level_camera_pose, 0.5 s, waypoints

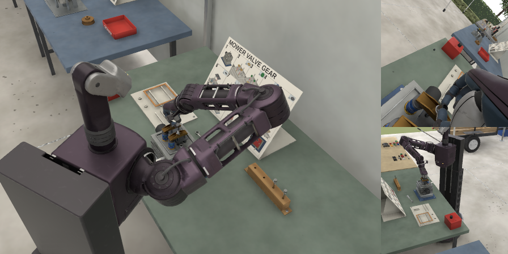R -55 891 919, 1 100 0, -60 1 80, 1, tips 14 28 90, 15 47 92, 6 37 55, -8 33 50, -18 33 45. Base. Camera 1080, 1 70 71, 100 -1 0
R486723480501600500440501580001t500500500i500500500m500500500r500500500l500500500 B500500500

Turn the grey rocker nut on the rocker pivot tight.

R487723479500600500532500595000t501507497i502492495m500501498r500501498l500501499
